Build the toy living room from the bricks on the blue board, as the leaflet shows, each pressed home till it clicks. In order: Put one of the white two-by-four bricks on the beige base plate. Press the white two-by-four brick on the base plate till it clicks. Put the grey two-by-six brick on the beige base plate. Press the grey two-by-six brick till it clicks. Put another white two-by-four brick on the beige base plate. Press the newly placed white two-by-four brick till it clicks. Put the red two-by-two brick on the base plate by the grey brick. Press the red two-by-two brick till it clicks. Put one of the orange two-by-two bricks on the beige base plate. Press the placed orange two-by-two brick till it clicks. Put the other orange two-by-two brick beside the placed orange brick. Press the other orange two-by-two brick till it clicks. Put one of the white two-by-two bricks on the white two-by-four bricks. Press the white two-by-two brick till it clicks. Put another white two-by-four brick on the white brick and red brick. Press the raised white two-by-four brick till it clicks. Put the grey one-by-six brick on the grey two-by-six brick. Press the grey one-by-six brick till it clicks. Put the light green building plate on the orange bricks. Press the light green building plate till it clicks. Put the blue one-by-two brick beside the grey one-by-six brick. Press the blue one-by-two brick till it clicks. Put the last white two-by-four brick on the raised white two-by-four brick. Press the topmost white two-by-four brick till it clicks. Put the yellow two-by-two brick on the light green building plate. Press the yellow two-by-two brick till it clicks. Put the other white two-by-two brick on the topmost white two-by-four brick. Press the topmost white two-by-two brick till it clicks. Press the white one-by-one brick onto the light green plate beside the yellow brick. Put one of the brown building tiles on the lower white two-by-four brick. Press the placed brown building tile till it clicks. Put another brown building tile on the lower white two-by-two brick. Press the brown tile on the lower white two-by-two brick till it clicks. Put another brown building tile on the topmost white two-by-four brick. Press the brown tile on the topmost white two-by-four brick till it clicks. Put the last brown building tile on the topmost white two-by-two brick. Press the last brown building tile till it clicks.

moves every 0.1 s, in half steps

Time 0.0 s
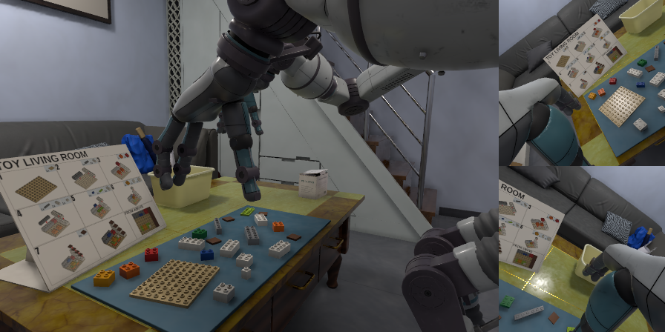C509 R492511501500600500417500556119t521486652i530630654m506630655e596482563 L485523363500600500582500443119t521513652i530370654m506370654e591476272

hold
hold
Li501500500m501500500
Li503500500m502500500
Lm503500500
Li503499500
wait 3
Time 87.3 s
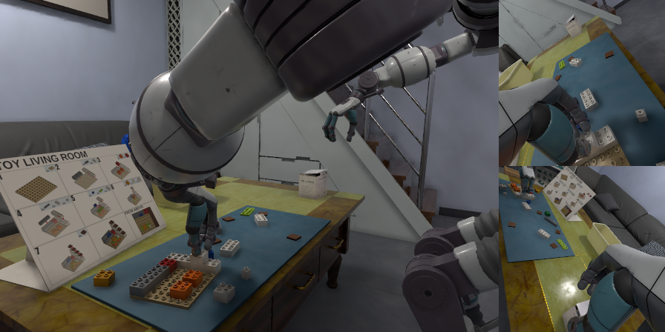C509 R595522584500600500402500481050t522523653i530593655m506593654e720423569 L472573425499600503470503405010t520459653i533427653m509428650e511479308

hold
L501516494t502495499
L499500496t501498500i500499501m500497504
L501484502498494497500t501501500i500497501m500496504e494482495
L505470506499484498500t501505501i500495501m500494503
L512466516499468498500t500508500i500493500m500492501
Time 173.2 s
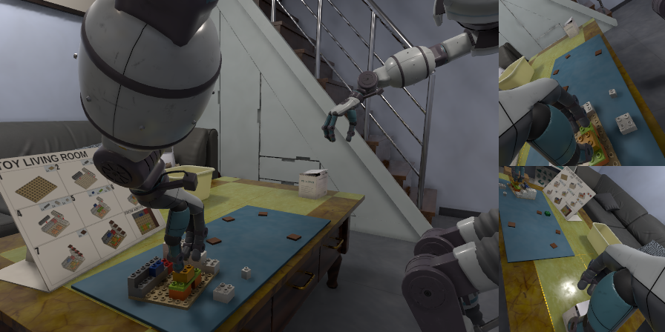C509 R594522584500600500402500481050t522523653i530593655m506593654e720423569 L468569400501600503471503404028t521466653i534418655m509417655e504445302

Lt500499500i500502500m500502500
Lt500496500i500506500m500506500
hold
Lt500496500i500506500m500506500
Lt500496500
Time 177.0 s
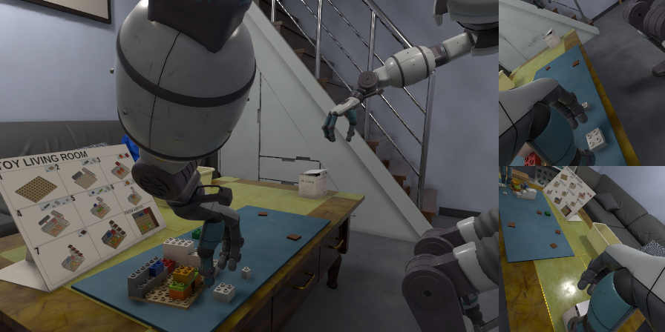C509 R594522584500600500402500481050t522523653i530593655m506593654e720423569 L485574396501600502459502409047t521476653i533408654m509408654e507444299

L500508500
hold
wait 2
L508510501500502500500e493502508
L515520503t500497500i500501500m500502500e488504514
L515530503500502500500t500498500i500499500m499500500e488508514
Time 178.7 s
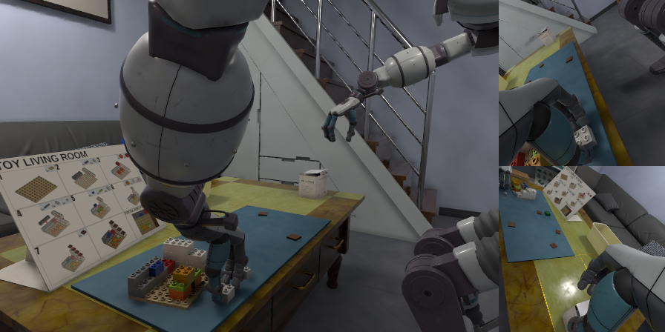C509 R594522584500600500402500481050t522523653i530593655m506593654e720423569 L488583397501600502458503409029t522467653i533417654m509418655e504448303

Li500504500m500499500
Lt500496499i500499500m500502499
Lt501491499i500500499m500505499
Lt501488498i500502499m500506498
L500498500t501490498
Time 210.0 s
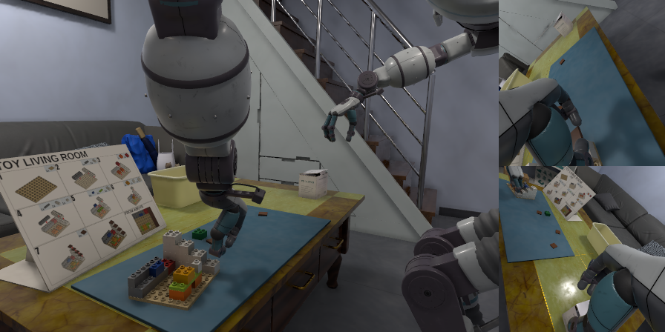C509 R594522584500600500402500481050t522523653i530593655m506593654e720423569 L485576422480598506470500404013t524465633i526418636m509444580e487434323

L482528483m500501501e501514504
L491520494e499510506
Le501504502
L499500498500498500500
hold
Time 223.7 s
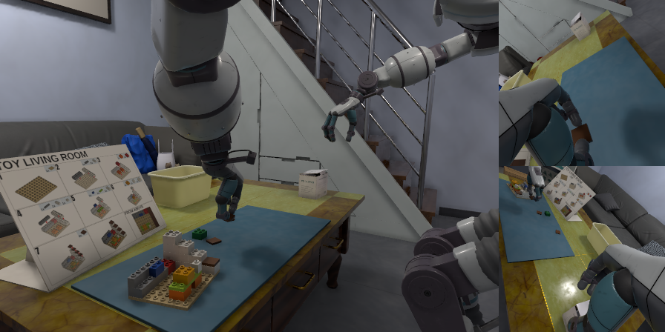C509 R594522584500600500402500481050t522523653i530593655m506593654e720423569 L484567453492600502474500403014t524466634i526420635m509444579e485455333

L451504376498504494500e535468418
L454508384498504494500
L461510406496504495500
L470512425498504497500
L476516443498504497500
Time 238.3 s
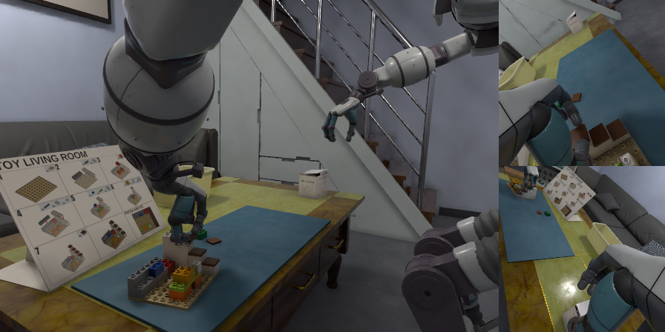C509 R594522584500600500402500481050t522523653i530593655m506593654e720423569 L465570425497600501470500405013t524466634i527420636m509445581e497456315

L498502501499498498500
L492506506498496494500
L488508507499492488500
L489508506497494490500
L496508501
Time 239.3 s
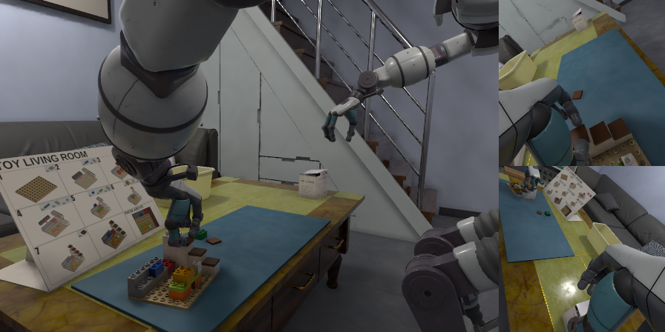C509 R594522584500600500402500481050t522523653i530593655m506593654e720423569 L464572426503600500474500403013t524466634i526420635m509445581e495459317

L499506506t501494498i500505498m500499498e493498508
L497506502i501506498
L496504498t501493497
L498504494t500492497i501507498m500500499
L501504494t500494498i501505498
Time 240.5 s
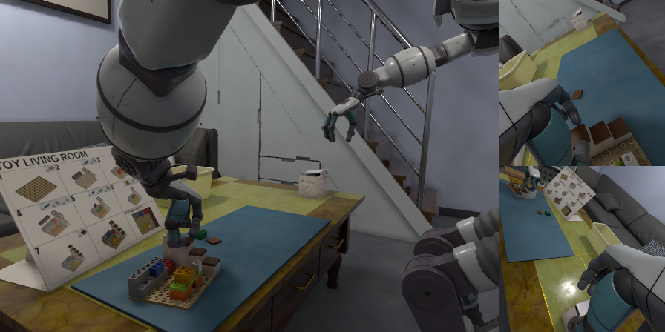C509 R594522584500600500402500481050t522523653i530593655m506593654e720424569 L464572426503600499474500404019t525469634i526417635m509444580e495458318

L498478501501500502500t500497500i500502501m500501513
L497482500503500508500t500492500i501508501
L496492498504502515500t499489499i501511500m500501511
L496498498505504519500t500489500i501506500
L494500499506504521500t500493500i501505500
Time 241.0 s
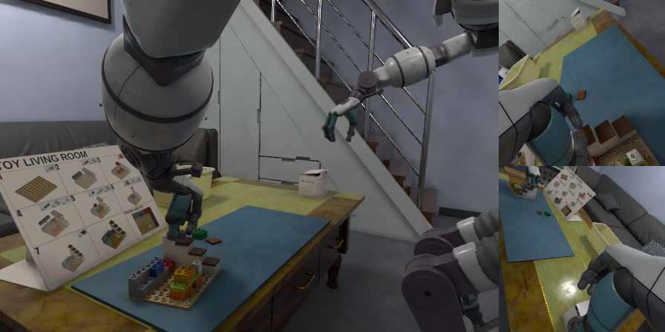C509 R594522584500600500402500481050t522523653i530593655m506593654e720424569 L462569426493600502472500404003t524459633i527425636m509446593e496456315

L494502499505502519500t500496500
L496504498505502516500t500507499i500503499
L497508500t500503499i500505498m500500497
L500510500t500499500i500501500m499500500
L500512500t500497500
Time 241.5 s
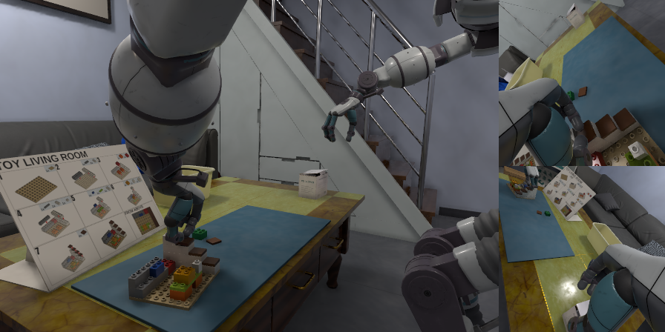C509 R594522584500600500402500481050t522523653i530593655m506593654e720424569 L461570426484599505471500404000t524459633i527430635m508446592e498456313

L502514499t500499500m500500502
L502516499t500498499i500502499m501500500
L502520499t500496498i500504498m501500496
L500522497t501494497i501505498
L502524496t501495498m500500496
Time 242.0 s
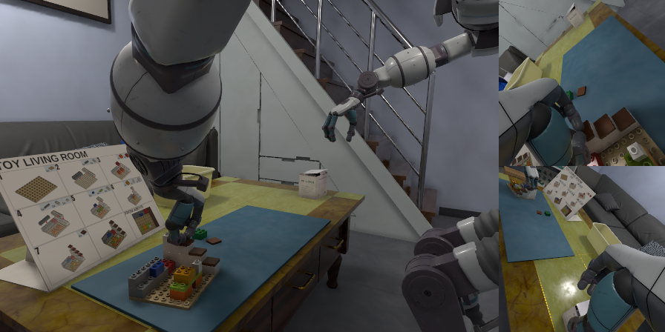C509 R594522584500600500402500481050t522523653i530593655m506593654e720424569 L461572427484599505471501404000t524454630i528433631m509446589e497457314

L501526494i500502501m500500496e496504508
L501530492498500501500t500500501i500500502m500500496
Lm500500496
Li499498503m500500496
Lt500502502i499498504m500500496
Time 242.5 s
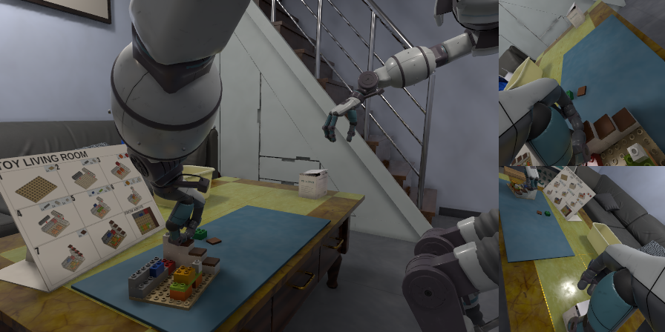C509 R595522584500600500402500481050t522523653i530593655m506593654e720423569 L461573427484598506471501404000t525452630i529434630m509446583e497457314

Lm500500496
hold
L501520492i499497504m500500499
L498508491t500503503i499495505m500500505
L498492494t499504503i498493505m499499509
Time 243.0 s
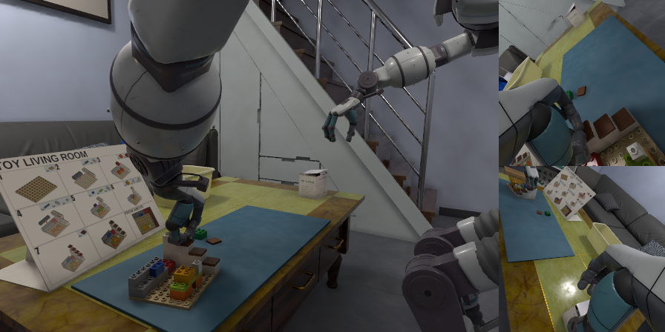C509 R594522584500600500402500481050t522523653i530593655m506593654e720423569 L461572426484599505471500404000t525453631i528432632m509446583e497457314

L499476498498502501500m499499510
L504464515498506501500t500505501i499491503m500499508
L509460536496512498500t500508501i499492501m500501504
L516472561495522494500t500511502i499490500m500500502
L517488582493530490500t500511501i499490499m500500501e457522576
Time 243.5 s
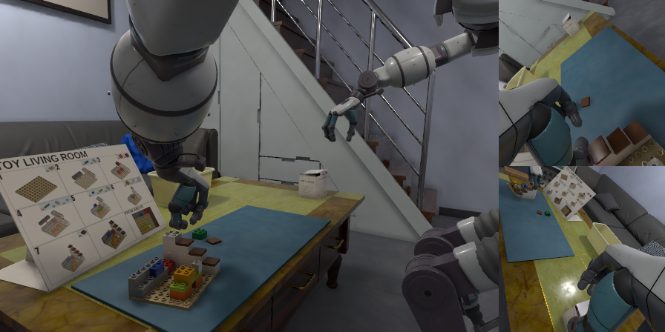C509 R594522584500600500402500481050t522523653i530593655m506593654e720423569 L464565434487599504461499408012t524464634i526419636m508446592e495456316

L524508600492538489500t500511500i498490499e449534602
L527516615490542487500t500509501i499492500e447542626
L531524610490540487500t500505500e455548630
L525526596494534489500t500502499e467542618
L520530573496526491500
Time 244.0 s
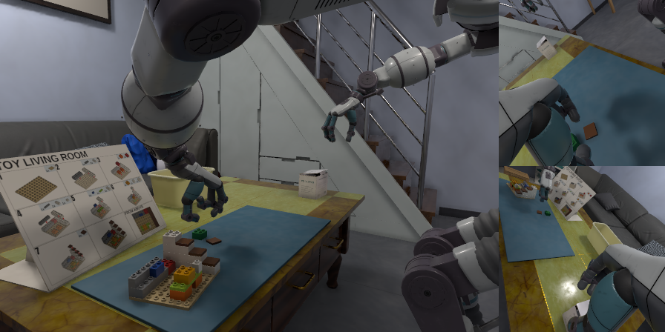C509 R594522584500600500402500481050t522523653i530593655m506593654e720424569 L470570460498600501433499426026t524474634i525410635m509445593e483466345

L514530558498520494500
L511534537498514497500
L506536521499508498500
L502528509
hold
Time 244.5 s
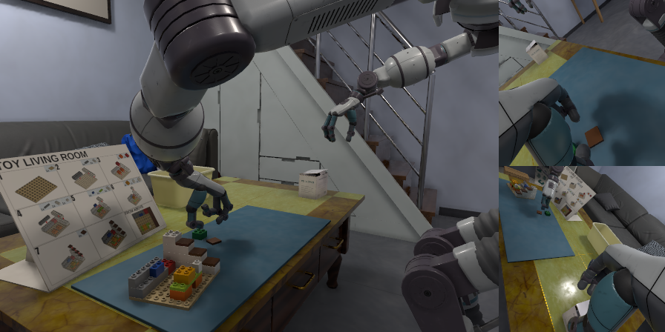C509 R594522584500600500402500481050t522523653i530593655m506593654e720423569 L472578467500600500426500432026t524474633i525410635m509445593e482473358

L500502500
hold
hold
L504516499
L510532500
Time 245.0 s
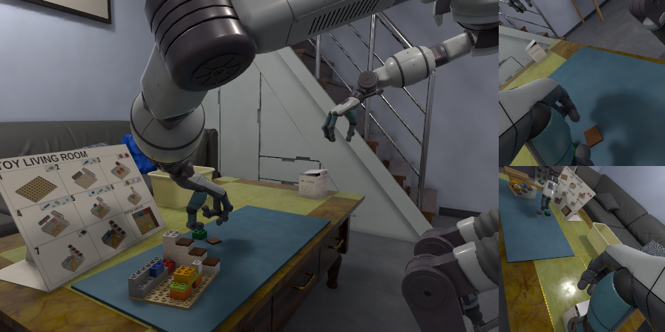C509 R594522584500600500402500481050t522523653i530593655m506593654e720423569 L473579467500600500426500432026t524474633i525410635m509445593e482474358

L516546501e504518512
L513546500
L510538500
L506528498t500498500i500502500
L502518499t500499500
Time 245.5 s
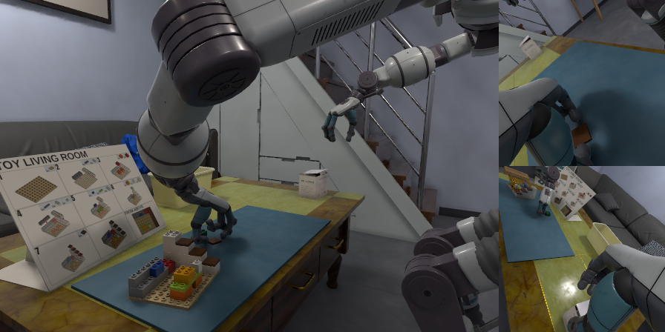C509 R594522584500600500402500481050t522523653i530593655m506593654e720424569 L475589467500600500427500432025t524473633i525410635m509445593e484479361

L500512500t500497500i500504499m500500498
Li500502500m500501500
Lt500496500i500504500
Li500504501m500500501
Lt500497500
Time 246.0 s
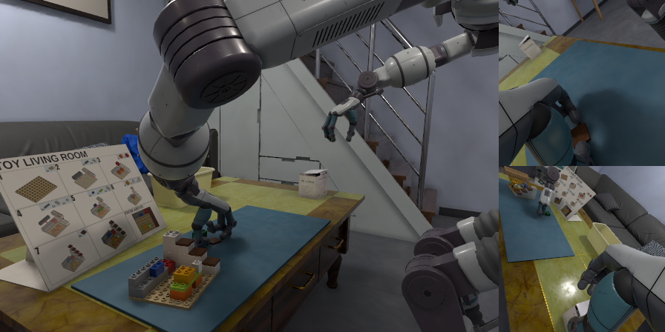C509 R594522584500600500402500481050t522523653i530593655m506593654e720424569 L475589467500600500427500432019t524469633i525414635m509446593e484479361

Lt500497500i500504501
Li501505500
Lt500498500
Lt500498500i501505500
Lt500497500i500505500
Lt500502500i499500500
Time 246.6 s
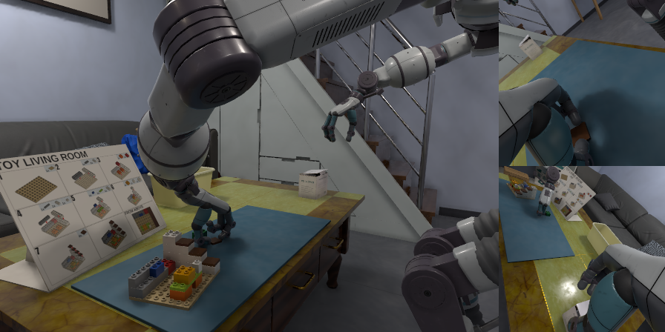C509 R594522584500600500402500481050t522523653i530593655m506593654e720424569 L475589467500600500427500432013t524466633i526419635m509446593e484479361

Lt500499499i500502499m500500499
Lm500500496
L500498497t500497499i500503499
L500492497m500500496
L500480500i500504500m500500496
L500466503t500497499
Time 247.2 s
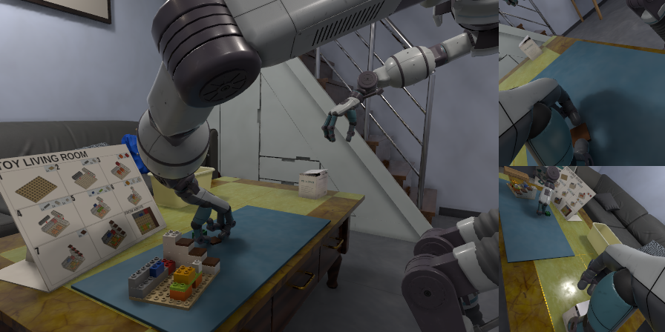C509 R594522584500600500402500481050t522523653i530593655m506593654e720424569 L475588467500600500427500432013t524466633i526419635m509445588e484479360

L498458501t501496499i501505499m500500497e492474489
L499456498t500495499i501506498m500500497e492472486
L499456496t500494498m500500497e493474485
L498458494499498498500t500493498i501507497m500500497e495478484
L494460489499496498500t501492497m500499497e497478480
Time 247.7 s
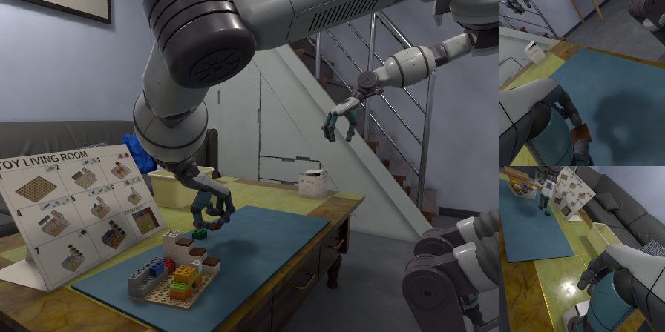C509 R594522584500600500402500481050t522523653i530593655m506593654e720423569 L475577466500600500427500432013t524466634i526420636m509445583e482472357

L492460486500494497500e497478477
L489460483500494497500i501508497m500499497
L487464477498492497500
L481462465498486497500
L471460449498478494500
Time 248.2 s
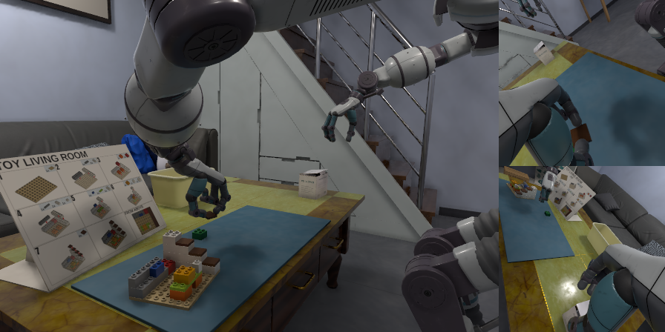C509 R594522584500600500402500481050t522523653i530593655m506593654e720423569 L472567461502600499432500427013t524466634i526420636m509444579e482467349

L458464421497470492500e516468422
L447474400496462491500e522464413
L442486394496458491500e527468414
L446494403496460491500e527476429
L458504421494468492500
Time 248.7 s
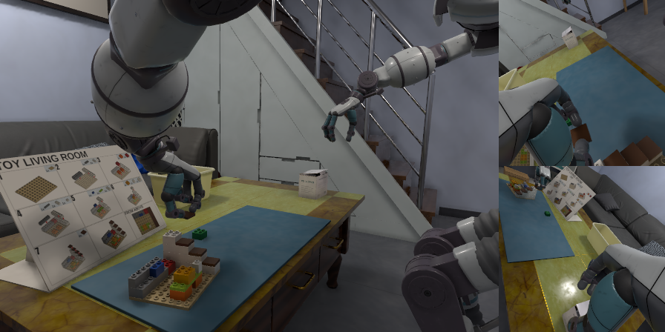C509 R594522584500600500402500481050t522523653i530593655m506593654e720423569 L460561438510599497459502409013t524466634i526420636m509444579e488459329

L470510440495478494500
L481520462498486497500
L486526475497490500500
L494520489
L498508497
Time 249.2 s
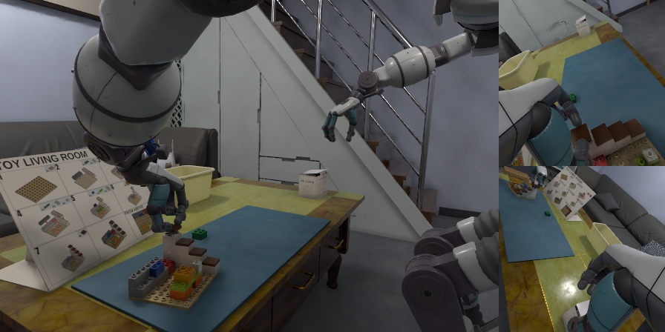C509 R594522584500600500402500481050t522523653i530593655m506593654e720423569 L455565428513599496471500404013t524466634i526420636m509444579e491459324

hold
hold
hold
L500502500499496498500
L500506503498494497500
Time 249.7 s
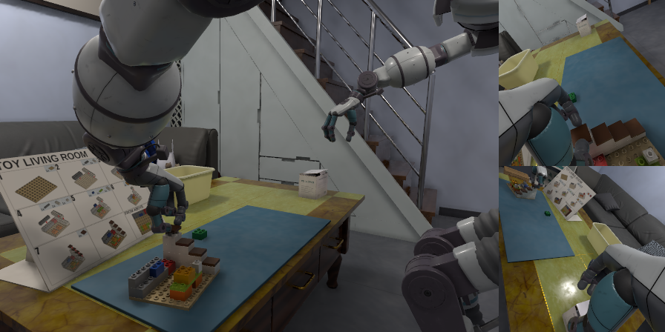C509 R594522584500600500402500481050t522523653i530593655m506593654e720423569 L455566428514599495473499404013t524466634i526420636m509444579e491459324

L500508503
L500508503499498498500
L500508500
L500508500
L502506499
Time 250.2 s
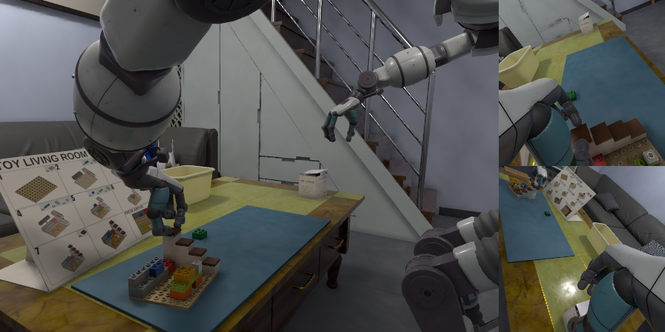C509 R594522584500600500402500481050t522523653i530593655m506593654e720423569 L455567428515599495474499403013t524466634i526420636m509444579e491460326

L504504499
L504506502
L501506504
L497506502
L496506498
L498506494
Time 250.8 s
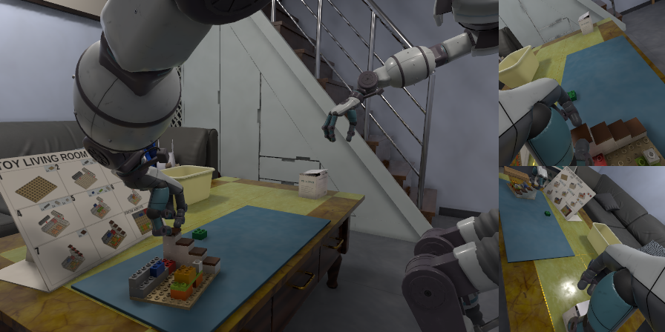C509 R594522584500600500402500481050t522523653i530593655m506593654e720423569 L455567429515599495474499403013t525466634i526420635m509444579e490460326

L502506493t500494498i501506498
L502504496t500498499i500502499
L500502500t500501500i500501500
Li500499500
L500500500t500502500
Lt500502500i500498500
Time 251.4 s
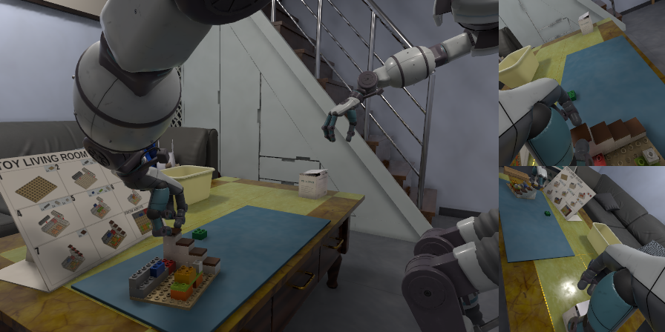C509 R594522584500600500402500481050t522523653i530593655m506593654e720423569 L455567428515599495474499403015t524467633i526419635m509444579e491460325

L500496500t500504500i499496500
L500488500t500504500i499495500e496488501
L500480500501500502500t500498500i500502500m500501514
L500482500504502509500t500492500i501508500
L500492497507504515500t500489500i502512500
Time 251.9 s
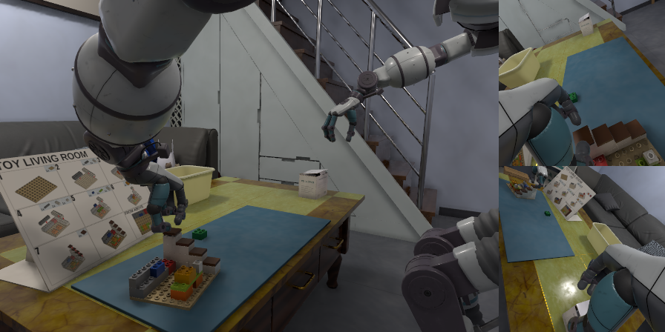C509 R594522584500600500402500481050t522523653i530593655m506593654e720423569 L455565428513599496474499404015t524467633i526419636m509446589e491458324

L501498494507504520500t500489500i501505500
L499502496507502520500i501505500m500500501
L500508497504502512500i500503500
L500510497t500507499i500502499
L500512500t500503498i501505498m500500498
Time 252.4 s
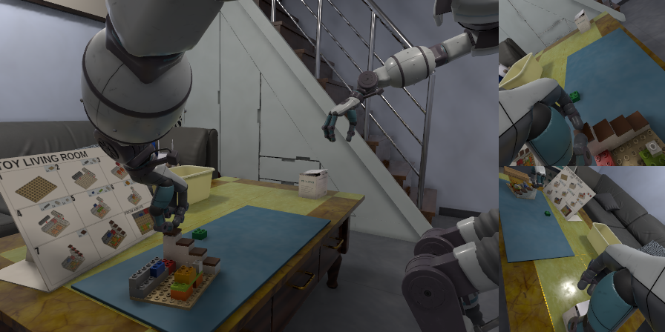C509 R594522584500600500402500481050t522523653i530593655m506593654e720423569 L455565428500600500471500404001t525458633i527427635m509445593e493457320

L500514500t499500500i500501500m499500500
L500514500
L502516499t500495501m500500501
L500520497t501499500i500500501
L502524499t501497499i500503499m501500497
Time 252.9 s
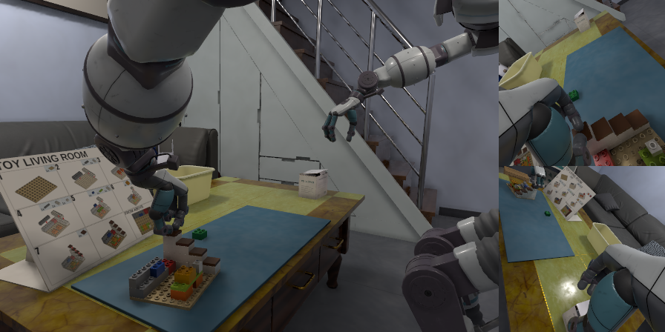C509 R594522584500600500402500481050t522523653i530593655m506593654e720423569 L455567428500600500471500404000t524456633i528430634m508446593e493458320

L502526496t501495498i501505499m500501496
L502530496
Lm500500496
L502528493498500501500i499500502m500500496
L502526493t500500502i499498503m500500496
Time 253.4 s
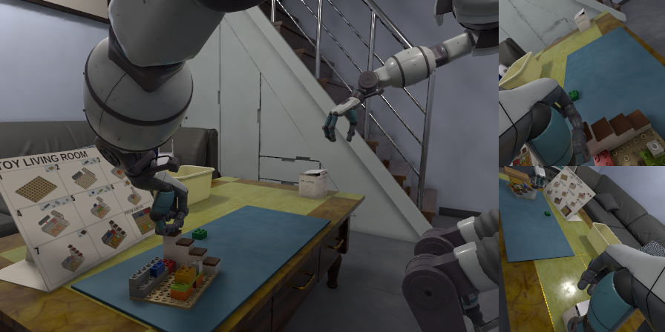C509 R595522584500600500402500481050t522523653i530593655m506593654e720423569 L455568429500600501472501404000t525452630i529435630m509446587e493459321

Lt500501502i499497503m500500496
Lt500502502m500500496
L501520494i499496503m500500498
L498508494t500504503i499495504m500500503
L498492494t500505504i499493505m500500506
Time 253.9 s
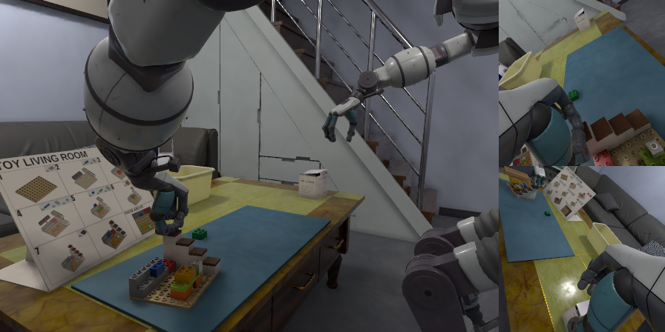C509 R594522584500600500402500481050t522523653i530593655m506593654e720423569 L455568428500600500472500404000t524452630i528434631m509446583e493459321

L499474496i499493504m500500505e502480489
L499454498t500504502i499494503m500499507e500472487
L498436497t500502501i499498501
L493430488t500501500
L487432477
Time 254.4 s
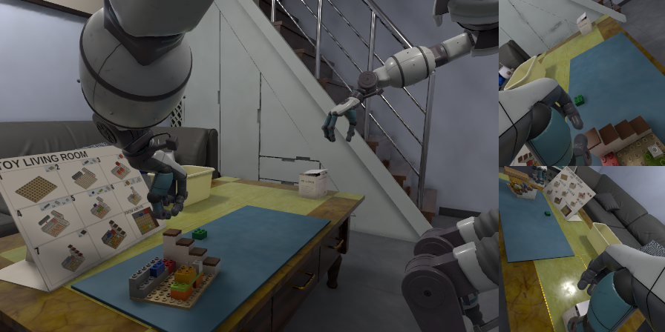C509 R594522584500600500402500481050t522523653i530593655m506593654e720423569 L454556427500600500472500404001t524458634i527426636m509445592e494453316

L482438463t500503500i500497500m500500501
L471442449t500506500i499494500
L465450434t500509500i499491499
L459460423t500511500i499490499e522472466
L456470416t500511500i499489499e520472470
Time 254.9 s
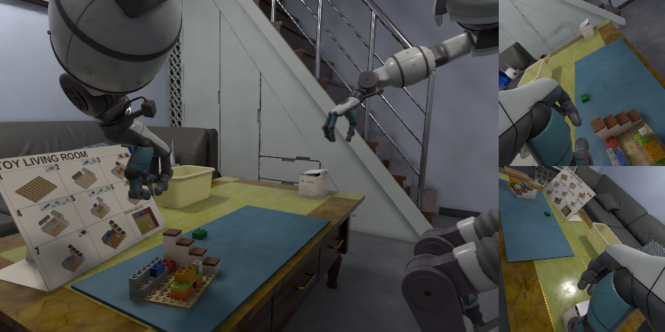C509 R594522584500600500402500481050t522523653i530593655m506593654e720423569 L447542413500600500472500404014t524466633i526418635m509445593e500446308

L453476415t499512503i498489503
L453480415t499512508i498491506
L457480417t497512513i497492511
L463482428t498509515i498489517
L472486446t501511512i498491513
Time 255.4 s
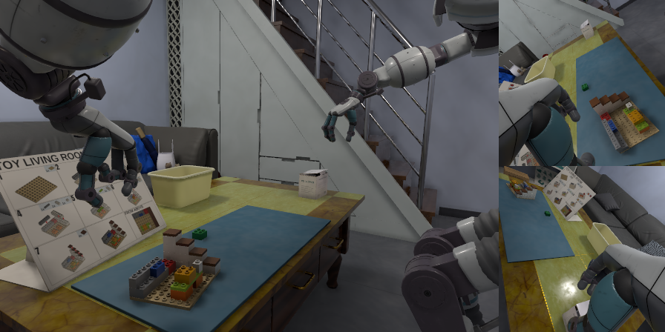C509 R594522584500600500402500481050t522523653i530593655m506593654e720423569 L436537392500600501471501404041t522484646i522401647m509445593e504442302

L483494468t501506507i500495507
L492498486i500496501
hold
Lt500502500
Lt499502500
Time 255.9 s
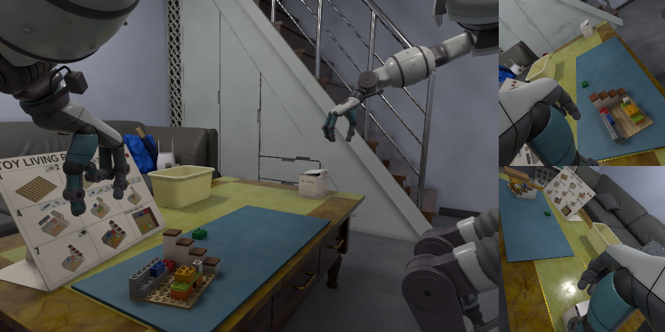C509 R594522584500600500402500481050t522523653i530593655m506593654e720423569 L434536388500600500471500404051t523490653i521393654m509445593e505441301

hold
Lt499501500
hold
hold
hold
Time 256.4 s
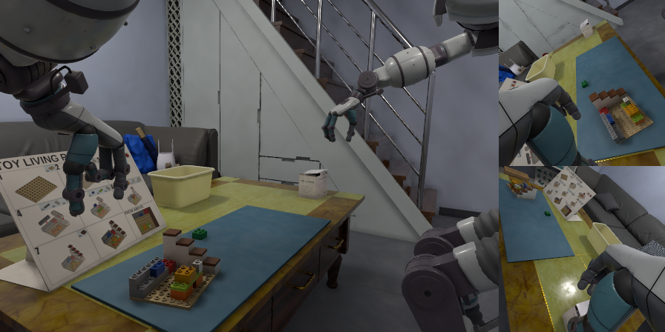C509 R594522584500600500402500481050t522523653i530593655m506593654e720423569 L434536388500600500471500404053t522492653i521393654m509445593e505442301

hold
hold
hold
hold
hold
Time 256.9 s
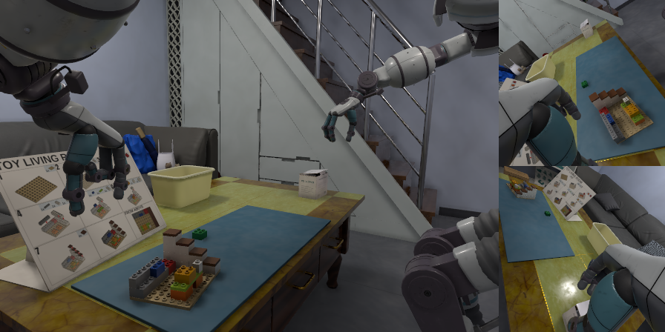C509 R594522584500600500402500481050t522523653i530593655m506593654e720423569 L434536388500600500471500404053t522492653i521393654m509445593e505442301

done
